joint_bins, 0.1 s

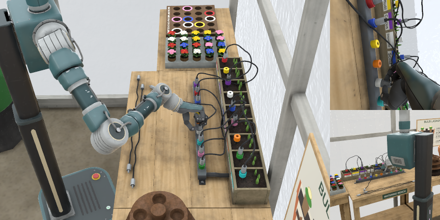R joints 16 53 -42 107 -7 -70 36, 517 -348 51, 12 -63 -77, 99 9 8, 3, tips 15 35 107, 18 59 110, 6 45 63, -10 43 55, -22 42 51. Torso joints 763. Base. Camera -40 -1353 1192, 28 69 -67, 92 -40 -3

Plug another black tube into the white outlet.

128 128 128 128 128 128 128 0 127 121 132 127 136 131 128 128 131 128 127 130 128 127 130 128 128 128 128
